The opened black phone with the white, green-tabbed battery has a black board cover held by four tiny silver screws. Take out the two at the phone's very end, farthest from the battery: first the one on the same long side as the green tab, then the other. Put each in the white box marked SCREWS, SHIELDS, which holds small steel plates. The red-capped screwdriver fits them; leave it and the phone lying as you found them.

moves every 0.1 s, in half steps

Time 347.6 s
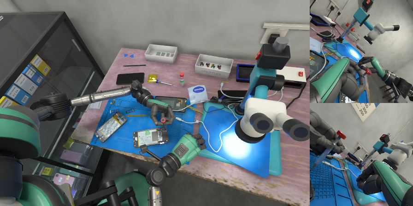C557 R516660303549579537555439556000t514540624i522548625m504550625r488551622l472553609e480638185 L488652315513514402401499486000t519463606i519446607m506454562r490457556l478458551e384622330

L497504500500470500500
Ri500502500 L497506500498470501500
L497506500498470501500e456498482
L499504498500470500500
L499504498499470498500
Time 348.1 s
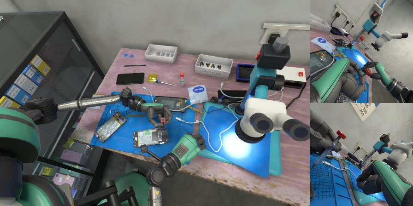C557 R516660303549579537555439556000t514539624i522548625m504550625r488551622l472553609e479638185 L489652315540515409408499460000t519463606i519446607m506454562r490457556l478458551e371621325

L497504500497470500500e463520455
L497504500498470501500
L499504498500468500500
L500504500499468498500
L498504501499470498500
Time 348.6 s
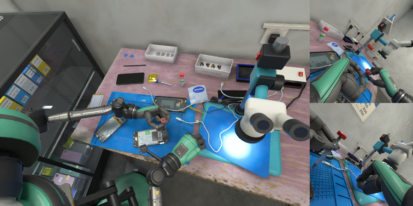C557 R516660303549579537555439556000t514539624i522548625m504550625r488551622l472553609e480638185 L489653315563514424423499436000t519463606i519446607m506454562r490457556l478458551e363625314

L497504500500470500500
L497504500500470500500
L499504498499470498500
L500504500499468498500
L498504501498468501500
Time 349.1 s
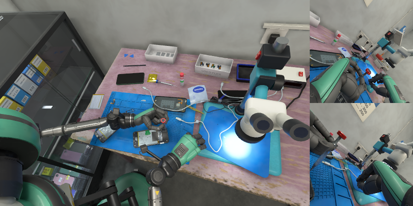C557 R516660303549579537555439556000t514539624i522548625m504550625r488551622l472553609e480638185 L490653316582514444444499417000t519463606i519446607m506454562r490457556l478458551e358629301

L497504500498470501500
L497504500500470500500
L498504501500468500500
L498504501499470498500
L500504500499474498500
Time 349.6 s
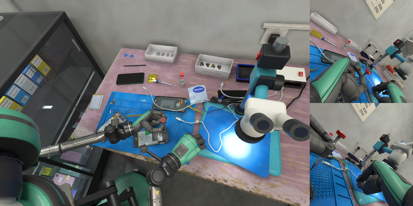C557 R516660303549579537555439556000t514539624i522548625m504550625r488551622l472553609e480638185 L490653317594514469469499405000t519463606i519446607m506454562r490457556l478458551e359634282

L500504500500480500500
L498504501500488500500
hold
Lt500484492
hold
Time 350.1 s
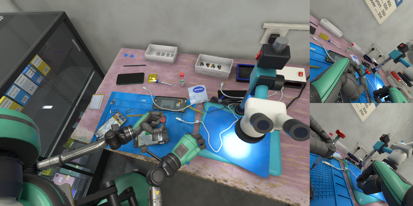C557 R516660303549579537555439556000t514539624i522548625m504550625r488551622l472553609e480638185 L490653317597513478478499403000t519463606i519446607m506454562r490457556l478458551e362635273

L500504500
L500502500
L500498500
L500494500
L500492500500502500500
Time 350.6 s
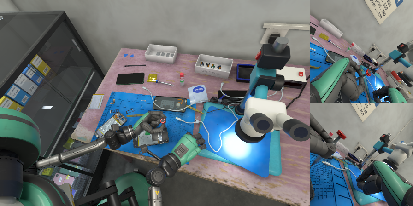C557 R516660303549579537555439556000t514539624i522548625m504550625r488551622l472553609e480638185 L490652317597514478478499402000t517463606i519446608m506454562r490457556l478458551e361635274

L500488500500508500500
L498488501500518500500
Ri500503500 L498490501500528500500
L501492502500534500500
L501496502500536500500t504484491
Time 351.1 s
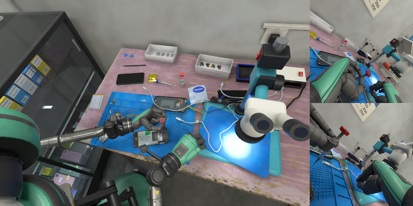C557 R516660303549579537555439556000t514539624i521548625m504550625r488551622l472553609e480638185 L490650317589513457456499410000t516463606i519446608m506454562r490457556l478458551e356631293

L501498502500536500500
L500500500501538502500e505470580
L498500501501538502500
L500500503500536500500
L501500502500536500500
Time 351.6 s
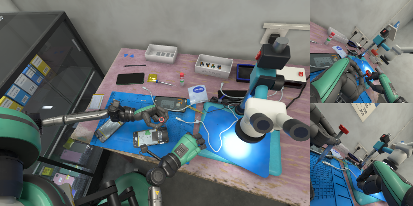C557 R516660303549579537555439556000t514540624i521548625m504550625r488551622l472553609e480638185 L489649316569513429428499430000t517463606i519446608m506454562r490457556l478458551e359624312

L500498500501536502500
L500498500500536503500
L501500502498538501500
L501502502500538500500
L498500501501536502500
